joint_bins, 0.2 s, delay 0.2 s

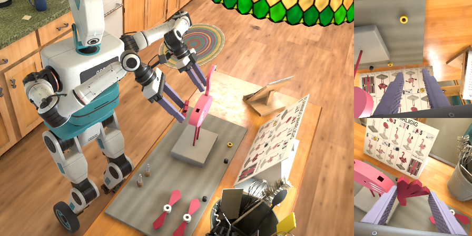R joints 108 20 -67 81 -99 81 25, 594 4 329, 58 41 -70, 61 -79 4, 67. L joints 134 73 -105 133 -103 91 -104, 454 334 199, 64 20 -74, -32 95 -2, 40. Torso joints 340. Base. Camera 1179 -774 1148, -46 60 -66, 74 67 9

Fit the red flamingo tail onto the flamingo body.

128 116 123 134 106 123 182 114 128 127 128 128 128 128 129 81 128 128 128 128
